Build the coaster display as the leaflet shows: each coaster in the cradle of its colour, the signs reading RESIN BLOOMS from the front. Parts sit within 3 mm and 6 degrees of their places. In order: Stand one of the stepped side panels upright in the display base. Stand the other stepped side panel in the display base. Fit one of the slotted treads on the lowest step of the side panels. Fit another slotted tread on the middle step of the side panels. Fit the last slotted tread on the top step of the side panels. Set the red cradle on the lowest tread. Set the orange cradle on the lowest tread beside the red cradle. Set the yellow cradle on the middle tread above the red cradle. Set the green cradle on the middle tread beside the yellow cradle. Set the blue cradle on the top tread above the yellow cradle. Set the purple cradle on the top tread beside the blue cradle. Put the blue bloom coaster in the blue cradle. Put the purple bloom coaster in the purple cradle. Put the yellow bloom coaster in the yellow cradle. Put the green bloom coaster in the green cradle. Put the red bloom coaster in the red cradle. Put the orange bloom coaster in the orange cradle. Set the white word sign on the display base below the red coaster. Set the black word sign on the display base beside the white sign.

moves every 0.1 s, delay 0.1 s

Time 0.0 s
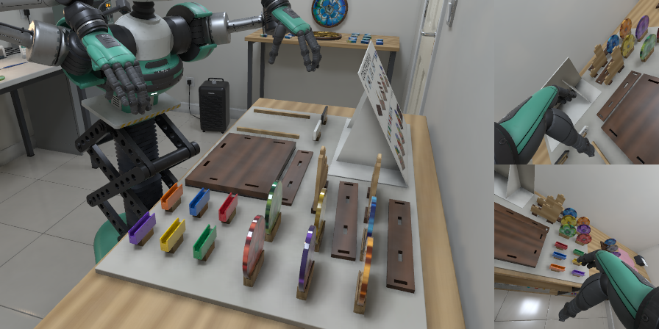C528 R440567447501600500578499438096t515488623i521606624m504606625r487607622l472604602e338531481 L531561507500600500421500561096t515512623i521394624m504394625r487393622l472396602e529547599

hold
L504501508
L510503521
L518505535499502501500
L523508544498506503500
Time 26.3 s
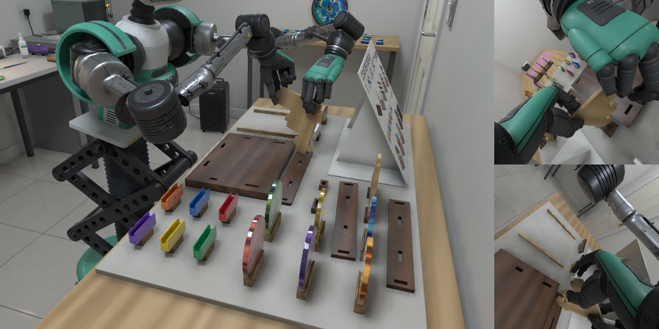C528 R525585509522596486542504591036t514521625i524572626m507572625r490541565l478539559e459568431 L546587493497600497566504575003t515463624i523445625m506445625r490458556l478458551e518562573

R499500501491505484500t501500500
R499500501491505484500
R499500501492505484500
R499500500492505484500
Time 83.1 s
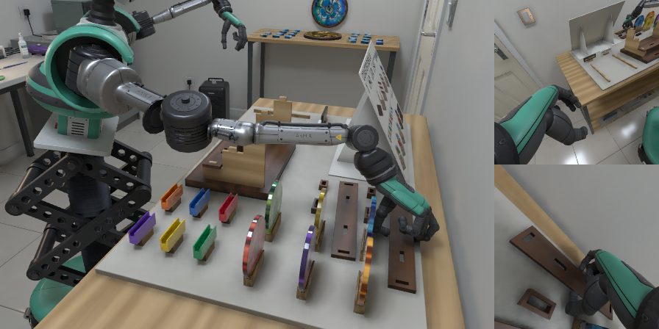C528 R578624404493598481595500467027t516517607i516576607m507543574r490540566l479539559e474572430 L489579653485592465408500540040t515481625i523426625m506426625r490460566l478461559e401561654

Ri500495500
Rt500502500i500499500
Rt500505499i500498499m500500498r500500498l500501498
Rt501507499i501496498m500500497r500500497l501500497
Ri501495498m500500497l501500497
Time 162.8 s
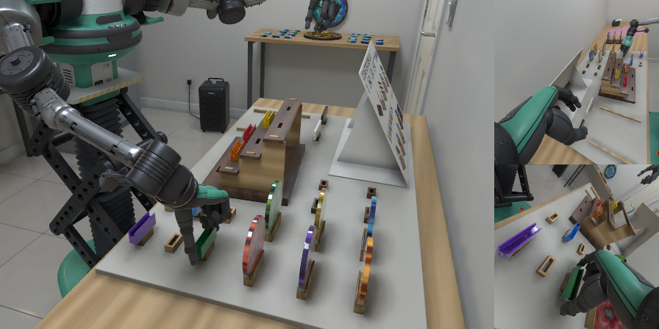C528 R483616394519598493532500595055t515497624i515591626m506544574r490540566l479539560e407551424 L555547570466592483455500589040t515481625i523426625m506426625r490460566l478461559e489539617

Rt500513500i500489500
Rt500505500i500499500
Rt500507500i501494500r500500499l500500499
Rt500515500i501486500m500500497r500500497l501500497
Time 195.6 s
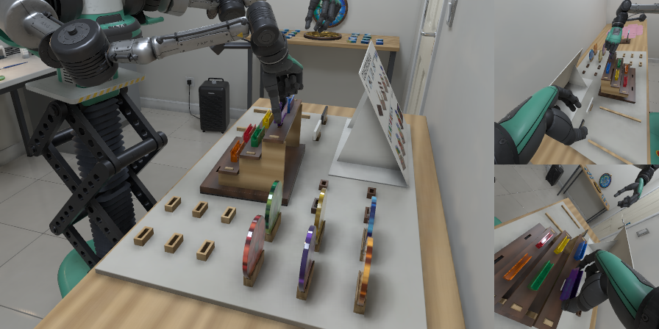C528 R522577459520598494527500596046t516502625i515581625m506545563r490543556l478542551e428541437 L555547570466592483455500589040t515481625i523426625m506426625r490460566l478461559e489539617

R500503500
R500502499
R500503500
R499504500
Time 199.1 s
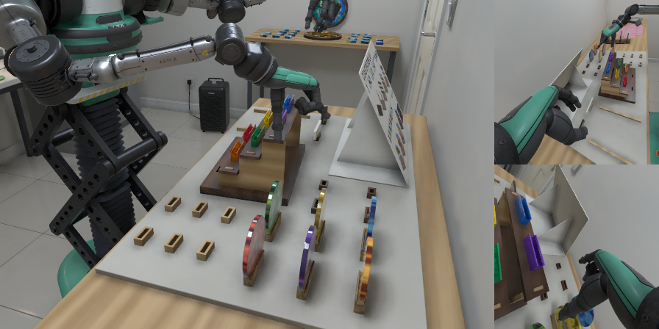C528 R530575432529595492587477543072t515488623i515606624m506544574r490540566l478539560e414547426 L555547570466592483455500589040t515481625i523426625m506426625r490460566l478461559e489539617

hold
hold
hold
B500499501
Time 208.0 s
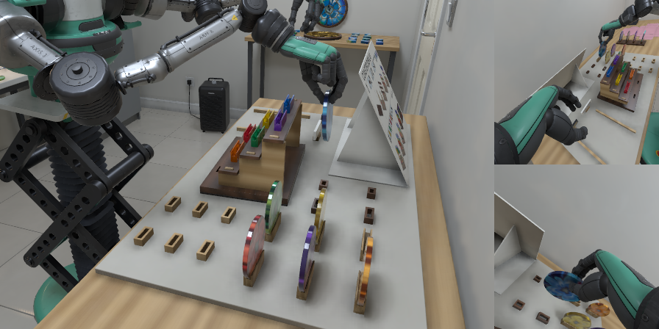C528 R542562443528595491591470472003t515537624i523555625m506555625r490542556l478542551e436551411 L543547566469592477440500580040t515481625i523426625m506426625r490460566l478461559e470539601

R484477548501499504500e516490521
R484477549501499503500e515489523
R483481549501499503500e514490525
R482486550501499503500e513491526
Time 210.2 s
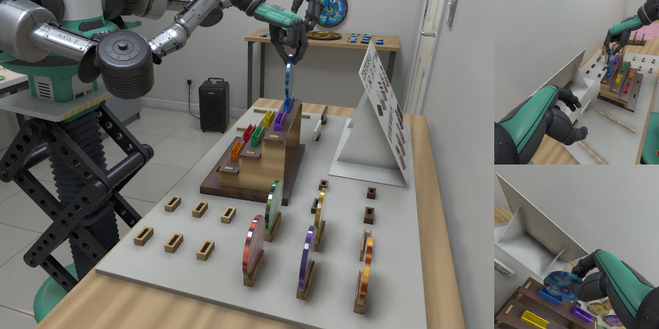C528 R529554485520598494595479477003t515537624i524555625m506555625r490543556l478542551e447546432 L543547566469592477440500580040t515481625i523426625m506426625r490460566l478461559e470539601

R500502500
R500502500
R499503500
R499503500
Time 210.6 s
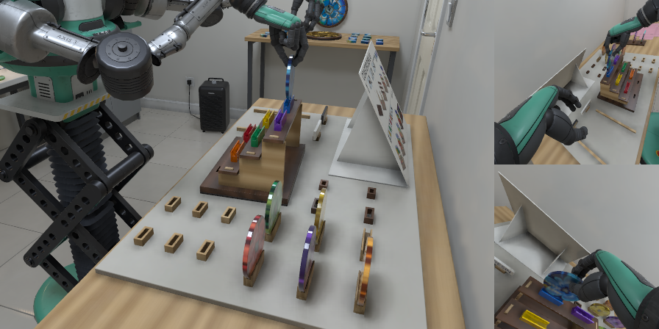C528 R529556485520598494595479478003t515537624i524555625m506555625r490543556l478542551e447547432 L542547566469592477440500580040t515481625i523426625m506426625r490460566l478461559e470539601

R499504500
R500504500
R500505500
R500504500
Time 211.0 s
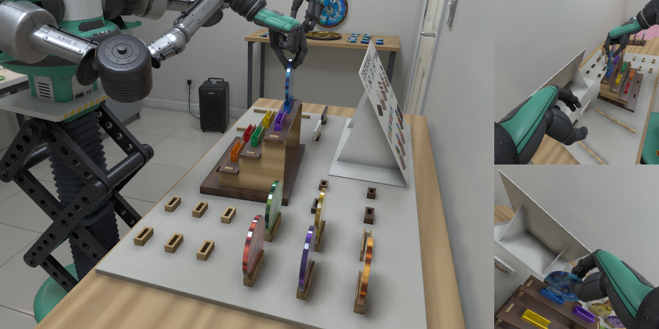C528 R529557485520598494595479478003t515537624i524555625m506555625r490543556l478542551e447548431 L542547566469592477440500580040t515481625i523426625m506426625r490460566l478461559e470539601

R499504500
R499504500
R499505500
R500504500
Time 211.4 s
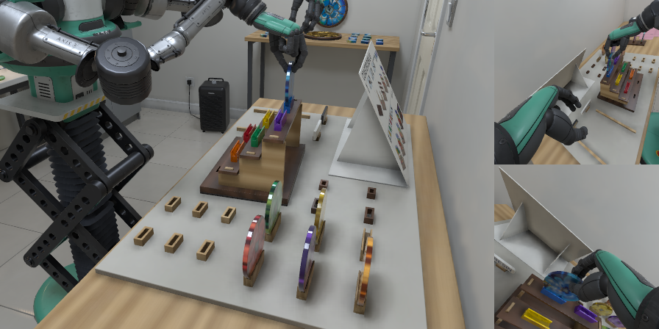C528 R529559485520598494595479478003t515537624i524555625m506555625r490543556l478542551e446549431 L543547566469592477440500580040t515481625i523426625m506426625r490460566l478461559e470539601

R500504500
R500503500
hold
hold
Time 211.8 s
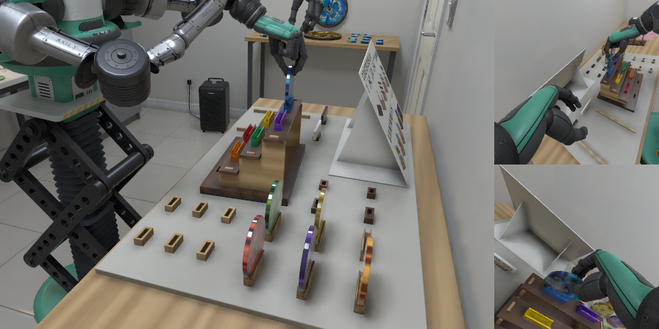C528 R529561485520598494595479478003t515537624i524555625m506555625r490543556l478542551e446549431 L542547566469592477440500580040t515481625i523426625m506426625r490460566l478461559e470539601

R499501500499500497500t501510497i499496499m500496498
R499500500498500493500t500499500i500499500m500499500
R498500501498500490500i500501500m500501500
R497500501498500489500t500499500i500502500m500502500
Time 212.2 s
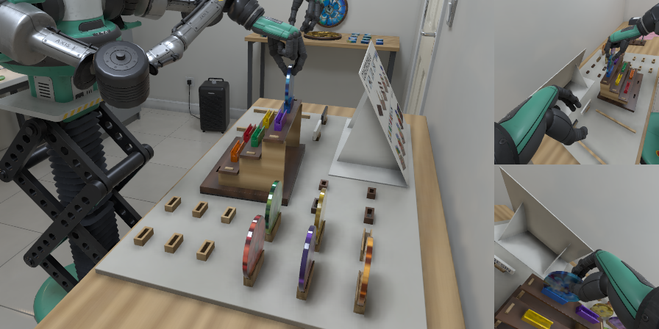C528 R529561485525597493594474478004t515536624i524556625m507555625r490543556l478542551e445550430 L542547566469592477440500580040t515481625i523426625m506426625r490460566l478461559e470539601

R496500501498500490500t500499500i500503500m500502500
R495498500498500493500t500498500i500503500m500503500e497501492
R495486496499500496500t500491500i500508500m500509500r500498503l500499503e500494493
R495474489t500489500i500511500m500512500r500497504e501489491
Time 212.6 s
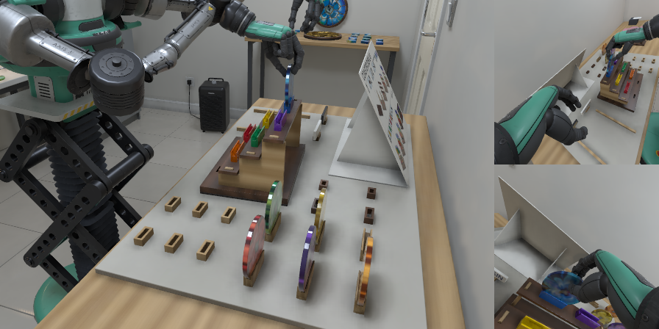C528 R528561486537592490590461479009t515534625i524559625m507558625r490543556l478542551e443552427 L542547566469592477440500580040t515481625i523426625m506426625r490460566l478461559e470539601

R491472474500501500500i500510500r500499505l501498506e496491481
R487478460r500499503l500499503e489496470
R486490450500501501500t500499500e482502463
R487500447500501501500r500500502l500500502e476506461
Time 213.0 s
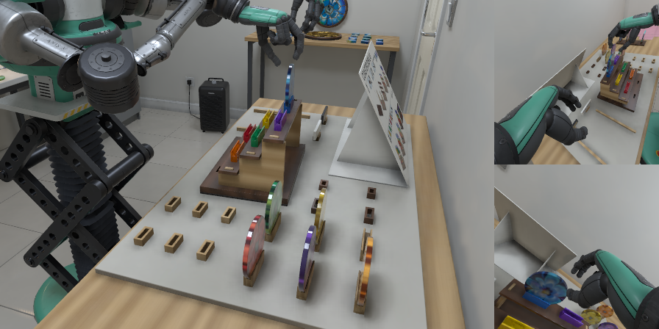C528 R526552479539592489589460479030t515524625i524569625m507569625r490541561l479540555e441549420 L543547566469592477440500580040t515481625i523426625m506426625r490460566l478461559e470539601

R491508446500502501500r500500502e472508463
R496513447e470507466
R499516448501502501500r500500502l500500502e469506468
R501518448r500500502
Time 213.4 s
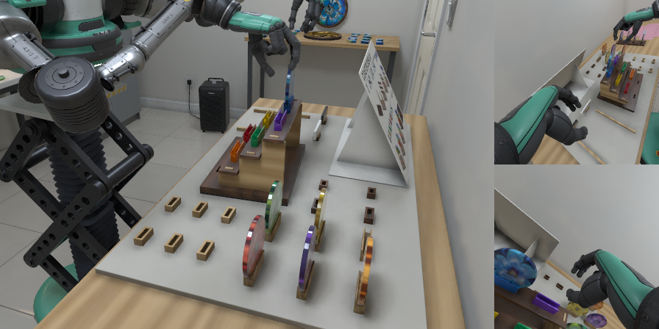C528 R521552457538592489589461477032t515523625i524570625m507570626r490541563l478539557e430552405 L542547566469592477440500580040t515481625i523426625m506426625r490460566l478461559e470539601

R503519448
R504519447500502500500r500500502l501500501
R504520448
R505521449500502501500
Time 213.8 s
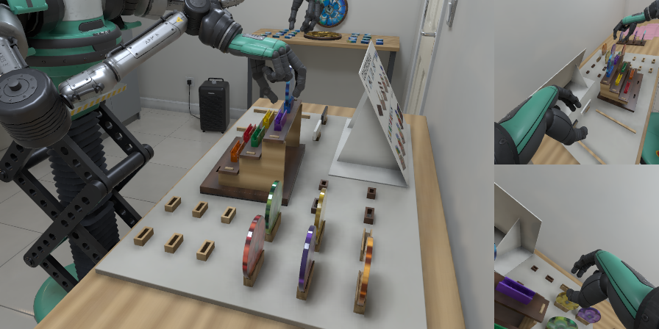C528 R521561433537592489589461475032t515523625i524570625m507570626r490540565l478539559e418554394 L542547566469592477440500580040t515481625i523426625m506426625r490460566l478461559e470539601

R506521450e478497486
R506522450e480496487
R506522450501502500500e482497490
R506523449
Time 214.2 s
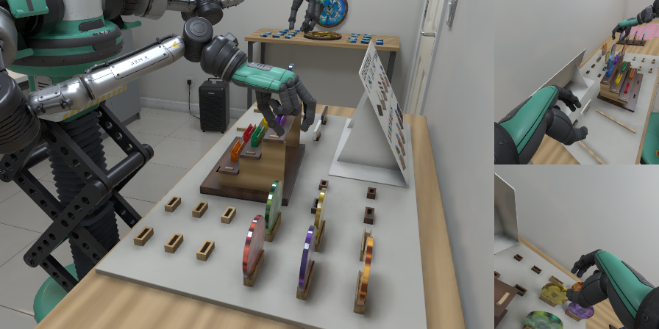C528 R522568415536593488589462473032t515523625i524570625m507570626r490541566l479539560e408553389 L542547566469592477440500580040t515481625i523426625m506426625r490460566l478461559e470539601

R507522450
R506523450500501500500
R506524451500502500500
R506524453
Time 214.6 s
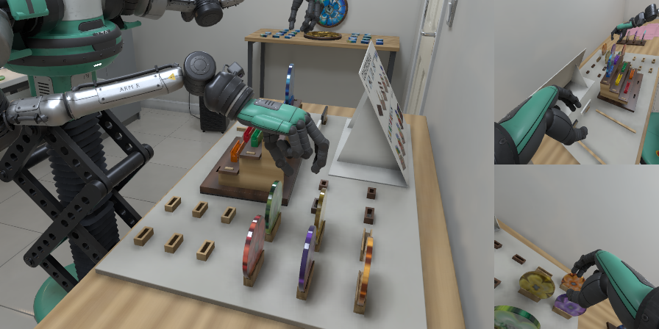C528 R525579391535593488588463471032t515523625i524570625m507570626r490541566l479539560e403553386 L542547566469592477440500580040t515481625i523426625m506426625r490460566l478461559e470539601

R505523462
R504520472
R502515485
R500510495
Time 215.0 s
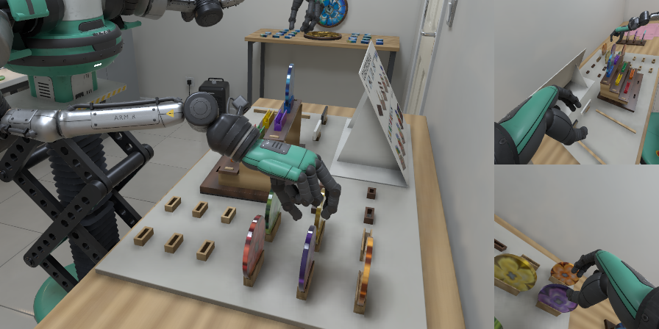C528 R527589375535593488588463470032t515523625i524570625m507570626r490541566l479539560e403554387 L542547566469592477440500580040t515481625i523426625m506426625r490460566l478461559e470539601

R499505500
R500502500
R500500500
hold
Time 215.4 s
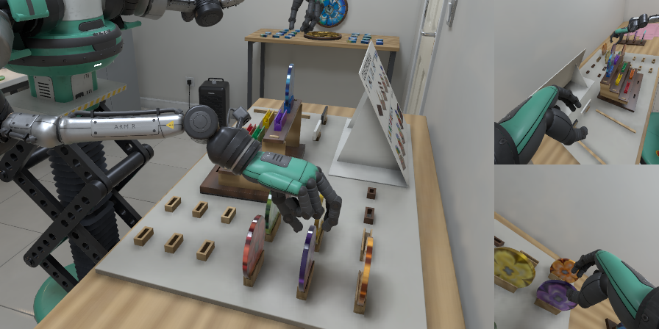C528 R527592373535593488588463470032t515523625i524570625m507570626r490541566l479539560e403555387 L542547566469592477440500580040t515481625i523426625m506426625r490460566l478461559e470539601

hold
R500500500
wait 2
R499507500t500504500i500498500m500497500
R499515499500499500500t500506500i500496500m500494500
R499518499i500496500
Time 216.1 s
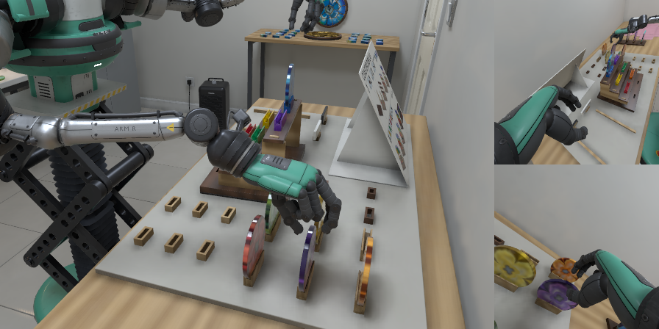C528 R527592373535593488588463470031t515524625i524570625m507569626r490541566l479539560e403555387 L542547566469592477440500580040t515481625i523426625m506426625r490460566l478461559e470539601

R500513500t500505500i500495500m500494500
R500507501t500505500i500495500m500494500
Ri500495500m500494500
Rt500505500i500495500m500494500
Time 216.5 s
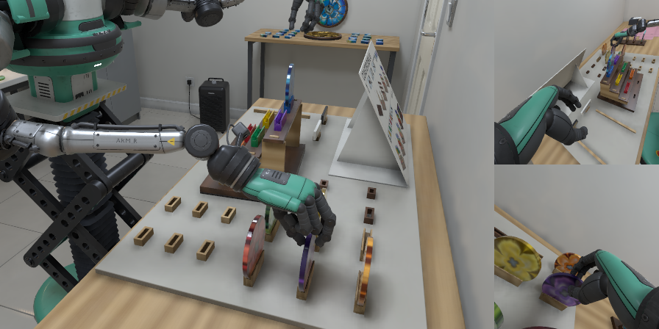C528 R526598373535593488588463471017t515531625i524564625m507562626r490541566l479539560e403557388 L543547566469592477440500580040t515481625i523426625m506426625r490460566l478461559e470539601

Rt500505500i500495500m500494500
R500500499t500505500i500495500m500494500
Rt500500499i500495500m500499499
Ri500495500
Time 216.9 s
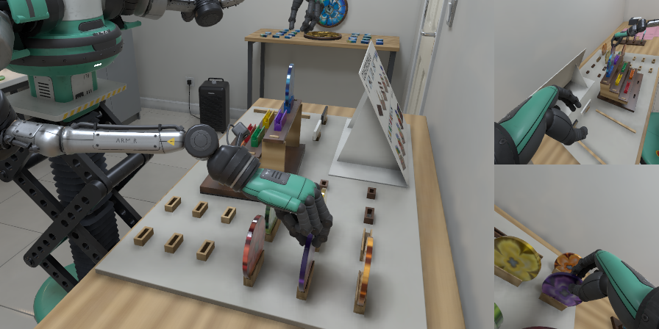C528 R527598373535593488588463471007t515535625i524558625m507556627r490541566l479539560e403557388 L542547566469592477440500580040t515481625i523426625m506426625r490460566l478461559e470539601

Rt500504499i499499500m499497499
Rt500512497i499498499m499493498r500500499l500500499
R500499500t501520494i498495497m499490496r500500497l500500497
R500496500t502523492i498491496m499488494
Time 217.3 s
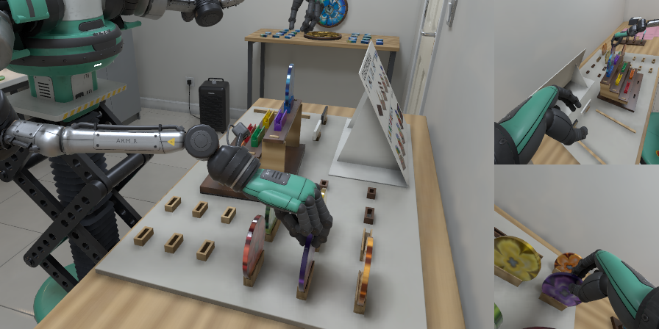C528 R527598373535593488588463471005t515536624i524556626m506555626r490541566l479539559e403557388 L542547566469592477440500580040t515481625i523426625m506426625r490460566l478461559e470539601

R500491500t502521492r500500497
R500485500r500500497l501501498e499492495
R499481501l501501498
R497475508m500487493r500500497l501501498
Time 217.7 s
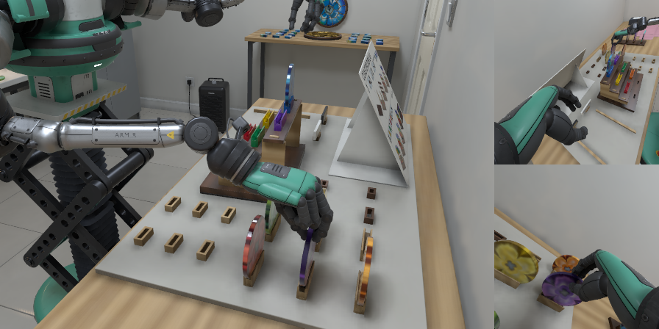C528 R526595373535593488588463470003t515537624i524556625m506555626r490540562l479540556e403556388 L542547566469592477440500580040t515481625i523426625m506426625r490460566l478461559e470539601

R495471516r500500497l500500498
R492466526500500501500m499489494l500500498
R489463532501499502500m498490495r499501497l500500498
R488461536501499502500
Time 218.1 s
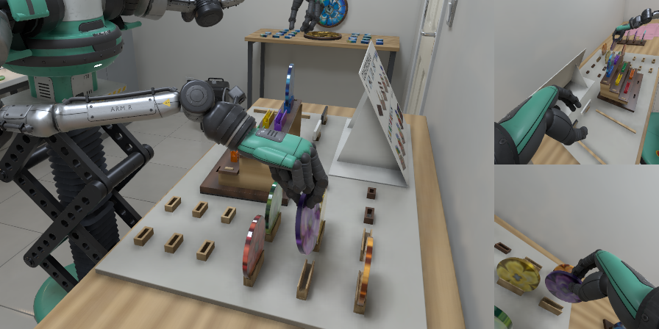C528 R525584379535593488588463470003t516537625i524556625m507554625r491540559l479540554e402553386 L543547566469592477440500580040t515481625i523426625m506426625r490460566l478461559e470539601

R488463537501499503500t500521492l500501498
R489463538501499504500
R489463539501499504500r500501499l500501499
R490465541501499503500e514490502
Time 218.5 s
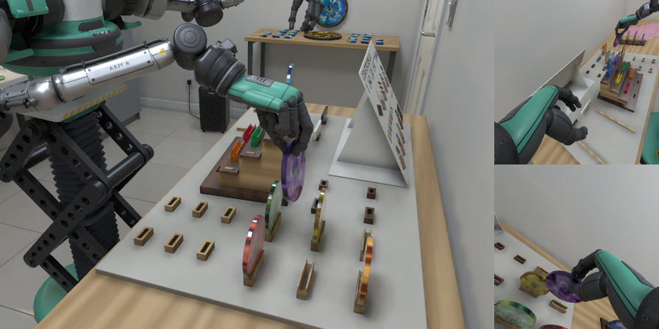C528 R520569394532594490590467471003t516537625i523556625m506554625r490541557l479541552e402549384 L542547566469592477440500580040t515481625i523426625m506426625r490460566l478461559e470539601

R491468543501499503500e518490504
R494472545501499503500r500501499
R496475548501498504500
R499480550
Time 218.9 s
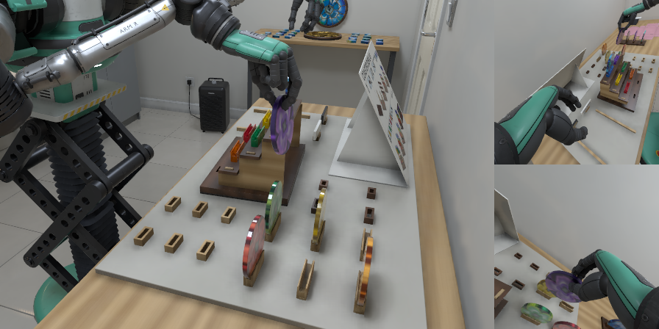C528 R517555414527596492592471472003t516537625i523556625m506554625r490542556l478542551e409546386 L542547566469592477440500580040t515481625i523426625m506426625r490460566l478461559e470539601

R501484551501499503500
R504490552501499503500
R506494553501499504500e534494526
R507499553501499504500e532494528
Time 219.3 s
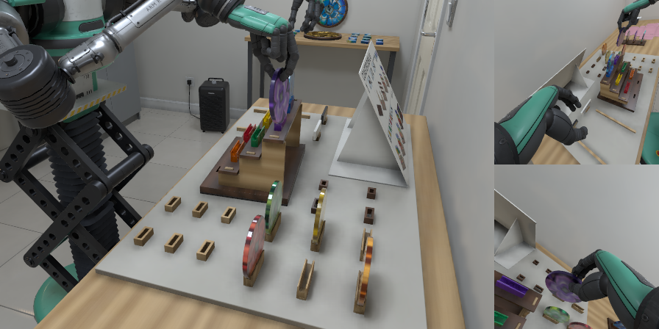C528 R518549435523597493593476473003t516537625i523556625m506554625r490543556l478542551e422545394 L542547566469592477440500580040t515481625i523426625m506426625r490460566l478461559e470539601

R508501550t499520492e529495529
R507504542500499501500
R505506532
R502507518
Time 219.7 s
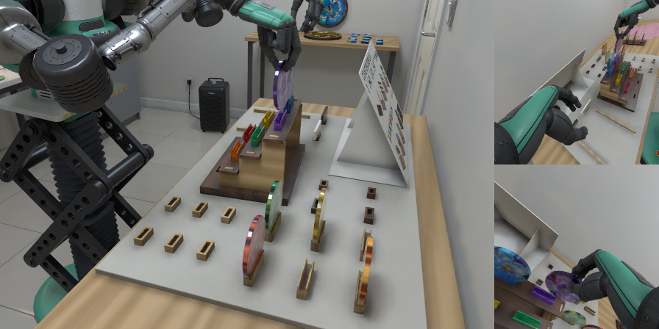C528 R521550453520598494594479474003t516537625i523556625m506554625r490543556l478542551e434543405 L543547566469592477440500580040t515481625i523426625m506426625r490460566l478461559e470539601

R500506507
R499505500501500500500
hold
hold
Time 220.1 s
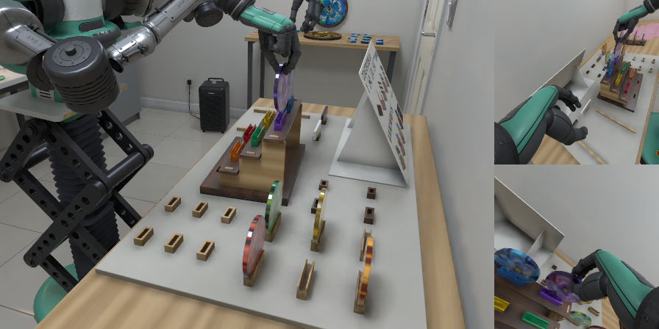C528 R522553458520598495594480474003t515537625i523556625m506554625r490543556l478542551e436544408 L542547566469592477440500580040t515481625i523426625m506426625r490460566l478461559e470539601

R500500500
hold
hold
hold
R500500500499497501500
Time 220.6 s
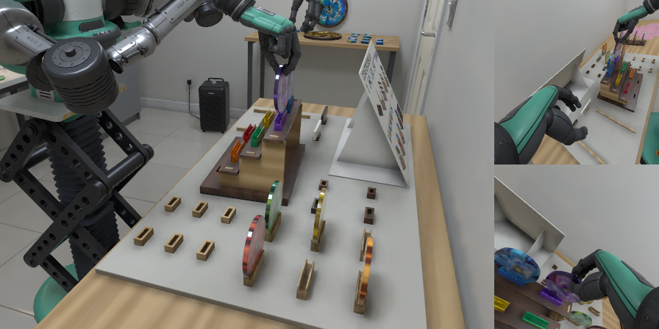C528 R522553458520598495594480474003t515537624i523556625m506554625r490543556l478542551e436544407 L543547566469592477440500580040t515481625i523426625m506426625r490460566l478461559e470539601

R501501501499493503500
R502502502499492503500
R501503501499495502500
R500503500
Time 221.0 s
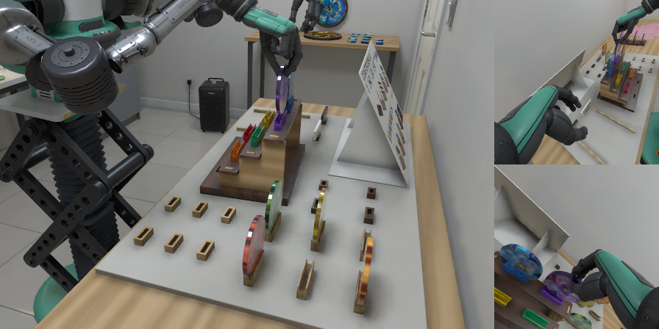C528 R522554458517598495597482482003t515537624i523556625m506554625r490543556l478542551e436544407 L543547566469592477440500580040t515481625i523426625m506426625r490460566l478461559e470539601

hold
R499502500
R499502500
R500503500
